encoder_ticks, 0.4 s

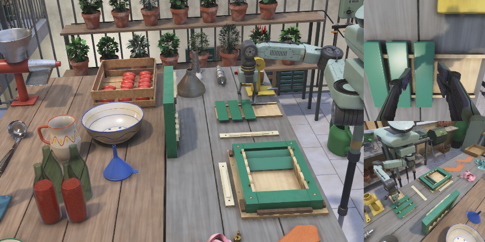R joints 102 100 -80 100 102 -97 -89, 544 -386 915, 0 0 -100, -100 1 0, 54. Torso joints 618. Base. Camera 866 1417 1848, 0 -87 -50, -100 3 -5
3207,3191,1134,3189,3211,940,1031,54,618,0,0,2048

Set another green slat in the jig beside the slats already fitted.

3214,3176,1111,3223,3195,966,1051,54,618,0,0,2048
